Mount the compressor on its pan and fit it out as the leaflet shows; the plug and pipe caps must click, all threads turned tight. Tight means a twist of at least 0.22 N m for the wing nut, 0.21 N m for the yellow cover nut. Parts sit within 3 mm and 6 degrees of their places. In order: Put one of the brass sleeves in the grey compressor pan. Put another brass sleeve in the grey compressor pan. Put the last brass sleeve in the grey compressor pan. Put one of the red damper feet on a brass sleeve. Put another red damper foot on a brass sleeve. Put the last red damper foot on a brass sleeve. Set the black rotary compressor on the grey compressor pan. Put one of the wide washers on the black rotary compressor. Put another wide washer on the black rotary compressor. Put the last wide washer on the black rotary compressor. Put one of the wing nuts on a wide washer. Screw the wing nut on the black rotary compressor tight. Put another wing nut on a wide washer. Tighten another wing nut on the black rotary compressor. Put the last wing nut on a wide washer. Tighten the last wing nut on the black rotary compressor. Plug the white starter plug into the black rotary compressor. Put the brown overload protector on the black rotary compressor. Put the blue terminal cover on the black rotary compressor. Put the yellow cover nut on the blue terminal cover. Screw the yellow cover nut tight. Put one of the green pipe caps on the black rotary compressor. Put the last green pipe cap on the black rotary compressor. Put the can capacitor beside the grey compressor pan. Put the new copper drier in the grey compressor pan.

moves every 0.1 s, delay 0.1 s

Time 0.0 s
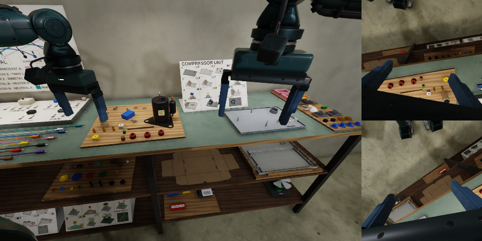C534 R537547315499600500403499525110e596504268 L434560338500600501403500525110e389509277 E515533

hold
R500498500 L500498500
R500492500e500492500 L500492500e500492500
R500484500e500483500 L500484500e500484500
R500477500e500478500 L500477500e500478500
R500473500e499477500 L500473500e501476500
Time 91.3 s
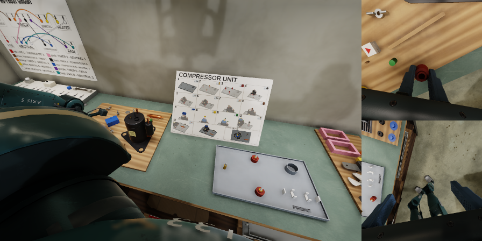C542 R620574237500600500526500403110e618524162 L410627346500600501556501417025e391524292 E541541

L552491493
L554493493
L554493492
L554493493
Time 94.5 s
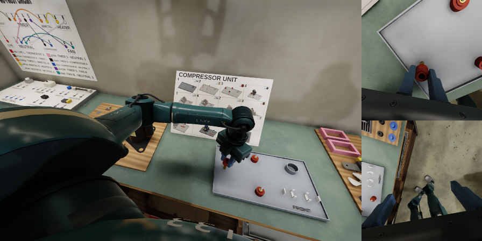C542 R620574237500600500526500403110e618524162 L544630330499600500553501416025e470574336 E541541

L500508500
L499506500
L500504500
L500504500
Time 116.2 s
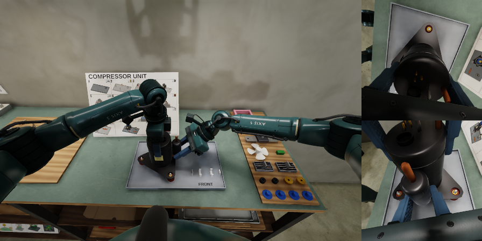C542 R494623334424564486482500598033e596565302 L480611335499600500497500600084e421565291 E492541

hold
R500497499
R500498499 L501495499
R501500499 L501497499500500502500
R501502499501500503500 L502499498
R501503499501500504500 L502498498501500503500
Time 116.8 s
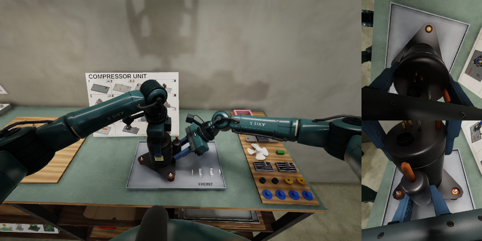C542 R494624334423563486482499598033e596566301 L480612335498600500497500600084e421565292 E492541

R501501499 L503497498501500503500
R501499499500500502500 L502496499500500502500
hold
R500499499
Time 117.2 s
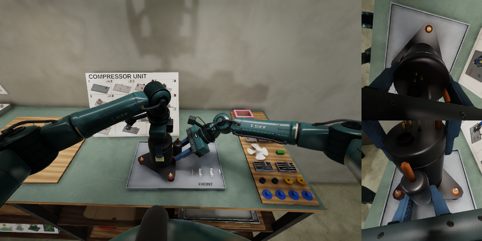C542 R495625334422561486482499598033e597568301 L481613335495600500497500600084e423565292 E492541

hold
hold
R500499499501501502500 L501496499501501502500
R500499500 L501496500
R499500500 L500496500
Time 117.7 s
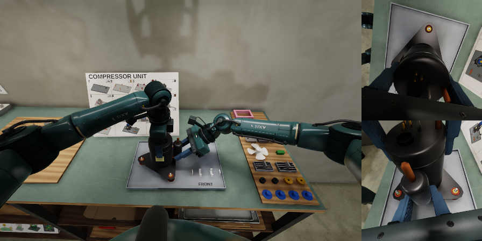C542 R495625334421560487482499598033e597568301 L481613335495600500498500600084e423565292 E492541

R498500500501500500500 L499497499501500500500
hold
R499500500
hold
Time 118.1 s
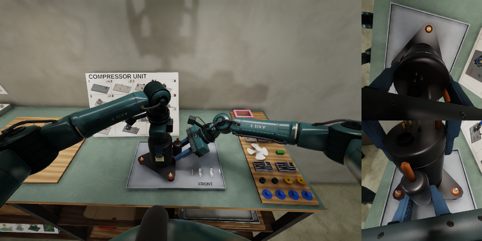C542 R495625334422561486482499598033e597568301 L481613335495600500498500600084e423565292 E492541

hold
R499500501501501502500 L500496500501501502500
L500496501
L499496501
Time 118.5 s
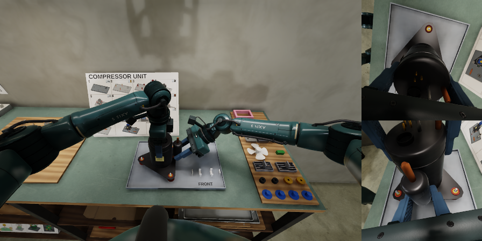C542 R495625335421560487483499598033e597568301 L481613335495600499498500600084e423565293 E492541

R498500501501501500500 L499497501501501501500
hold
hold
L499497501501500501500
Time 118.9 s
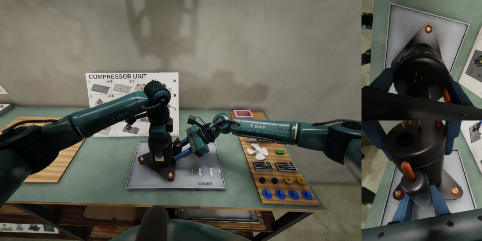C542 R495625335422561487483499599033e596568301 L481613335495600499498501600084e423565293 E492541

hold
hold
R499498501498500501500 L500495502498500500500
R499497502496500500500 L500494503496500500500
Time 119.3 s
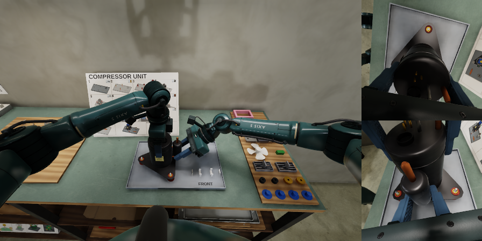C542 R494625335422561486483500599033e596568301 L480613336496600499498501600084e423565293 E492541

R499497501
L500495501
R500499500500500500500 L500496500
L500497499500500500500
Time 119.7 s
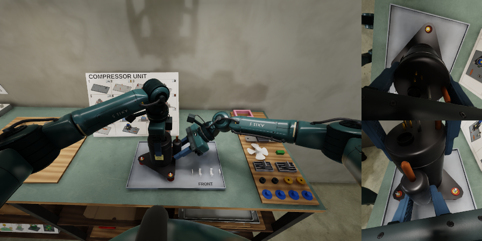C542 R494624335422561485483503599033e596568302 L480612336496600496499504600084e423564293 E492541

R500500499501500500500
hold
R500499500500500500500
hold
hold
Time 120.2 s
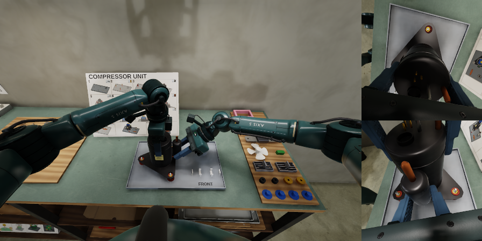C542 R494624335422561485483503599033e596568302 L480613336497600497498503600084e423565293 E492541

L500497499500500500500
R499500499
R499500499501500499500 L500497498501500499500
R499501499502500499500 L499498498502500499500
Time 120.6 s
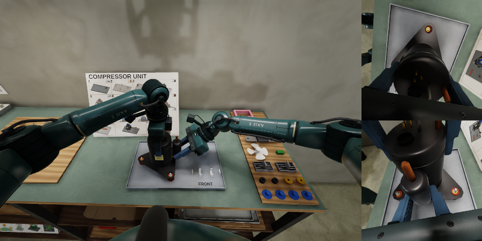C542 R494624335423561485483502598033e595567302 L480613336497600497498503600084e423565292 E492541

R499502499503500499500 L499499497503500499500
R499503498503500498500 L499500497503500498500
R499504499 L499502498
R500506499 L500503498
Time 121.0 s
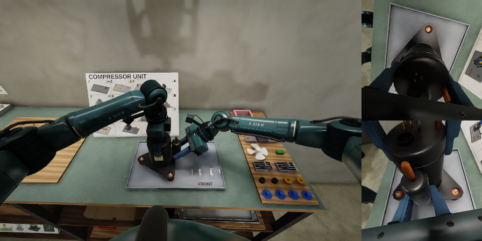C542 R494624335423563486482500598033e595567302 L479612336498600499498501600084e421565292 E492541

hold
hold
R500501499 L499499498
R499498499502500499500 L499495498
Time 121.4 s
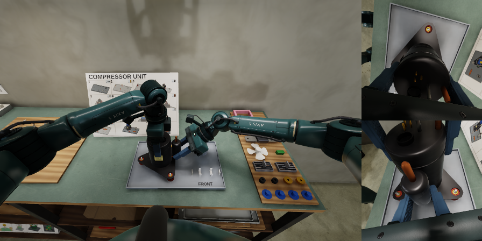C542 R494624335423563486483500598033e595567302 L480612335498600499498501600084e421565292 E492541

R499497499 L499494498
R500497499 L500494498501500500500
R500498499 L500495498
R500499499 L500496499
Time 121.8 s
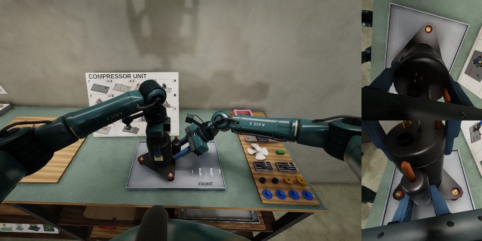C542 R494623334424563487483499598033e596566302 L480612335499600500498500600084e420565291 E492541

hold
hold
L500497499
R500500500 L500497499500500500500
R500500500499500499500 L499498500499500499500
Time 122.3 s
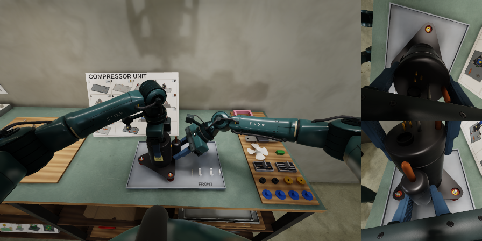C542 R494624335424563487482500598033e596566302 L480612335498600500498500600084e420565292 E492541

hold
R499501500498500498500 L499499501498500498500
R499501500497500498500 L499500501497500498500
R500502500
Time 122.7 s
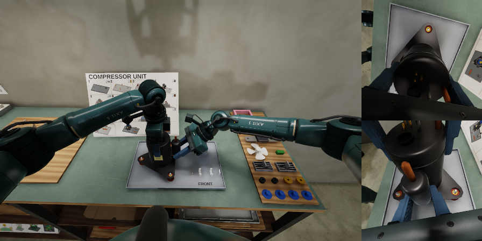C542 R494624335424564485483502598033e595566303 L479612336500600498498502600084e421565292 E492541

hold
hold
R500501500 L499499499499500499500
R500499500500500499500 L500497499500500499500
R500500499 L500498499500500500500
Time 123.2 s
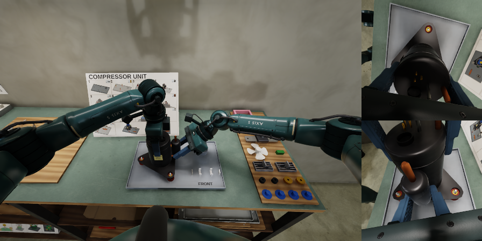C542 R494623335424564485483502598033e595566303 L479612336500600498498502600084e421565292 E492541

R500501499501500500500 L500499499
R500502500500500499500 L500499500499500499500
R500502500498500499500 L499500501
L499500501498500498500
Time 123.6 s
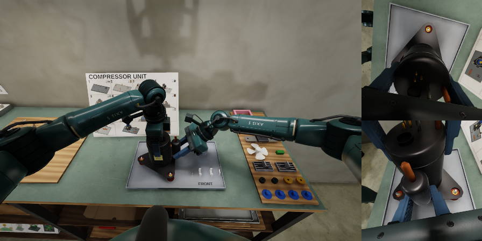C542 R494624335424564486483502598033e595566303 L479612336499600498498502600084e421565292 E492541

R500502500
hold
R500502500499500499500
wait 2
R500501499500500499500 L500499499
R500499499501500500500 L500497498500500500500
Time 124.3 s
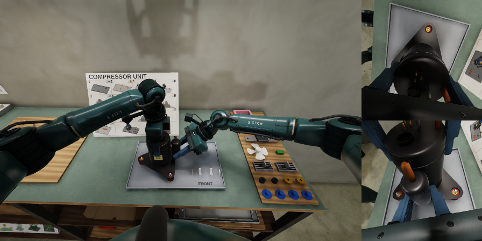C542 R494624335424564485483502598033e595566303 L479612336500600498498502600084e421565292 E492541

R500499499502500499500 L500497498501500499500
R500499498 L499498497502500498500
R499499499502500498500 L498498498
R499499499501500497500 L497499499501500497500
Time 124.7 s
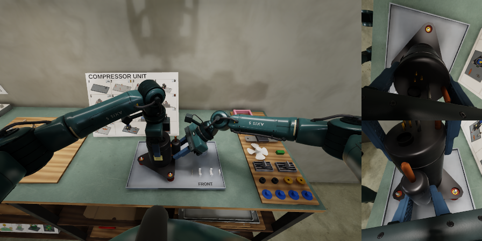C542 R494624334424564487483500599033e595565302 L479612335500600500498500600084e419565291 E492541

L497499499500500497500
hold
hold
R501500500500499500500 L499498500500500500500
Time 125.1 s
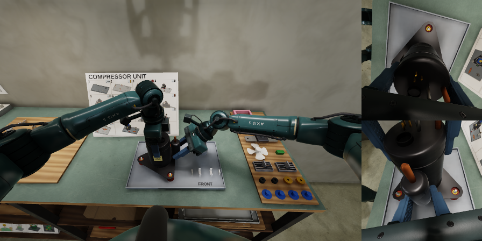C542 R493623334425566488483499599033e595565303 L479612335502600500498500600084e418566291 E492541

R501500500500499502500 L501497500500500502500
hold
R500499500500499500500 L499497499500500500500
R500499500501499499500 L498498499501500499500
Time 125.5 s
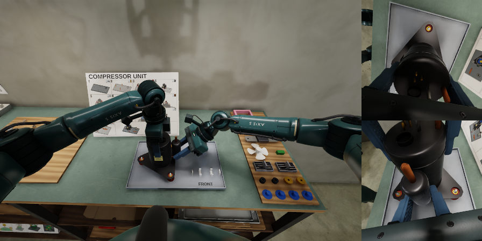C542 R494624334425565487483500599033e596565302 L480612335501600500498500600084e420566291 E492541

R500499500501500498500 L497498499501500498500
R500499500
R501499500501500500500
R501499500e499497502
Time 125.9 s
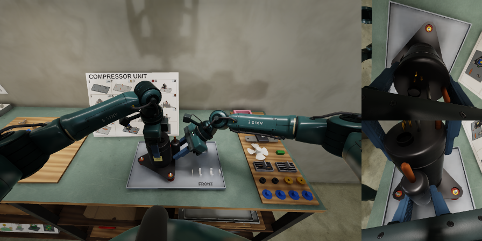C542 R494624334427567487483500598033e595564303 L479613335504600500498500600084e418566290 E492541

hold
hold
L500497500
R501499501 L500497501501501501500
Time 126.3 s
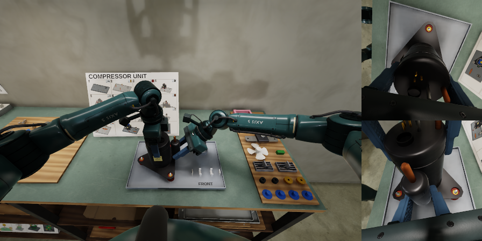C542 R493624334427567487483500598033e595563304 L479612335503600500498500600084e418566290 E492541

R501499501500501501500 L501497501500501501500
R502500501499501501500 L501498502499501502500
R502500501498500502500 L501498502498501502500
R501501501497500502500 L501498502497500503500
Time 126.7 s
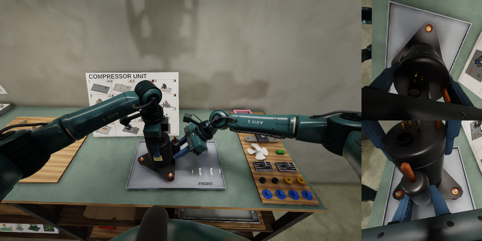C542 R494624335426566487483501599033e595564304 L479612336503600499498501600084e419566291 E492541

R501501501
hold
hold
hold
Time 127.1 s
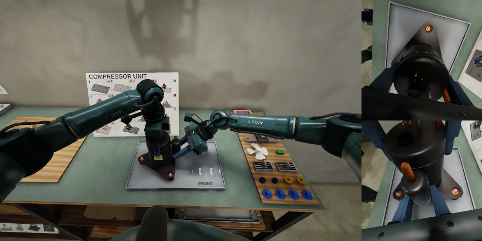C542 R494623335425565486483502599033e595565304 L479612336502600498498502600084e420566292 E492541

R502500501499500501500 L501498500499500502500
R502499500500500502500 L502496500500500502500
R502499500501500501500 L502497500501500502500
R501499500502500500500 L500497499501500500500
